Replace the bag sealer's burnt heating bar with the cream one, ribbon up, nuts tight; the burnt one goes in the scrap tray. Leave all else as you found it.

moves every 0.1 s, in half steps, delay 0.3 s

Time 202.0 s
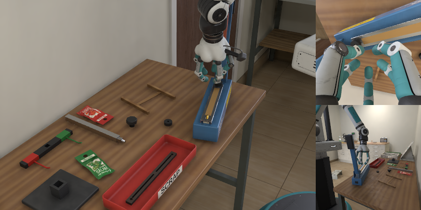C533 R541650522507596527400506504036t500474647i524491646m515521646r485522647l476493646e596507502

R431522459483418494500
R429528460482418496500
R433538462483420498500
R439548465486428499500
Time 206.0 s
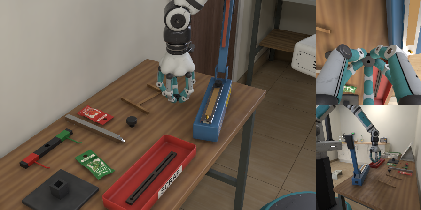C533 R513654496499600501522501402022t500481646i518494645m511516646r489515646l483494645e583518498

R559496467500408500500
R551500472500422500500i492503496m494490494
R541504479500438500500
R527508487500458500500
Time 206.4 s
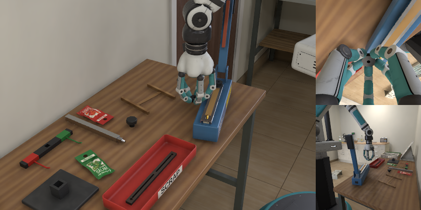C533 R526651489500600500580500440022t500481646i518494645m511516646r489515646l483494645e591511495

R518512492499476498500
R510508497499490498500
R504502500
hold
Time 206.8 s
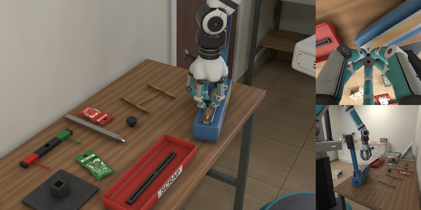C533 R533653484499600500597501477022t500481646i518494645m511516646r490515646l483494645e595508492

hold
R502506499
R500512500
R500516500
R503516501
R503516501
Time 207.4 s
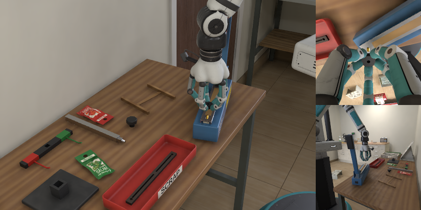C533 R534654484500600500598500480022t500481646i518494645m511516646r490515646l483494645e594509492

R502514499
R500512500
R503512501
R503510501
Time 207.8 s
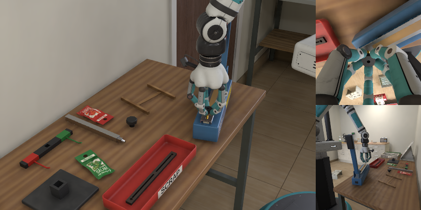C533 R534658484500600500598500480022t500481646i518494645m511516646r490515646l483494645e591511492

R503508501
R502504499
hold
Rt500509495i492502496r505491494l507503496
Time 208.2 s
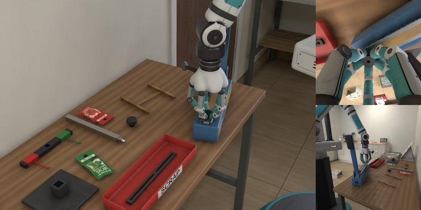C533 R534661484500600500598500480022t500481646i518494645m511515646r490515646l483494645e589513491

hold
R503500501501506502500
R503500501501542502500
R503498501500582500500
R503498501498600501500
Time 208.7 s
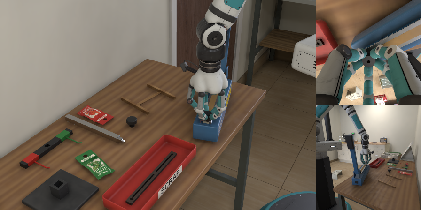C533 R534662484500600500598500480021t500482646i518494645m512515646r490515646l483494645e589513491

R503500501498604501500
R503498501500604500500
R502498499500604500500
R502500499500604500500
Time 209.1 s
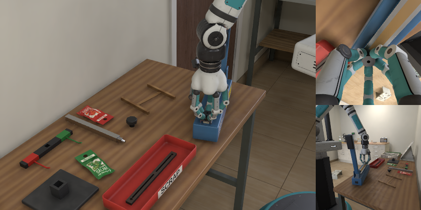C533 R534662484499600500576501435021t500481646i518494645m512515646r490515645l483494645e589513491

R503498501498604501500
R502498499498604501500i493503497m493491494r504491496l507502497
R502498499500604500500
R502498499500604500500
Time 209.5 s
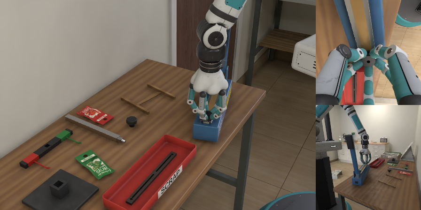C533 R534662484500600500507500400021t500481646i517494645m512515646r490515645l483494645e589513491

R502500499498604501500
R503500501498604501500
R501498502500604500500
R502498499500604500500
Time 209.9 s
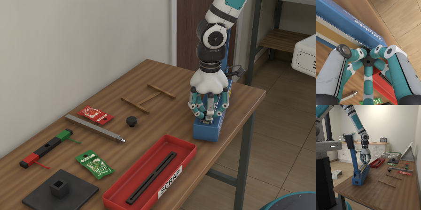C533 R534662484500600500442500418021t500481646i517494646m511515646r489515646l483494646e589513491

R502500499500604500500
R503500501498606501500i494502497m495490494r506491495l507504496
R503498501498604501500
R502498499500604500500
